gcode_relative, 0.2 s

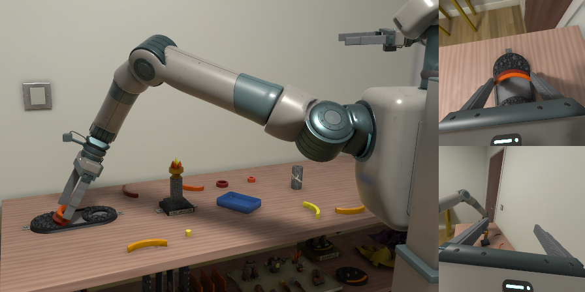R 557 -8 543, 26 96 -7, 96 -26 8, 128. L 428 876 46, -14 46 -88, 95 30 0, 103. Base. Camera -807 608 552, 96 -15 -25, -15 -99 2

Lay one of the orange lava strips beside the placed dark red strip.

T2 G91 G1 X-0.1 Y0.7 Z-4.1 A0.0 B0.0 C0.0 S95.0
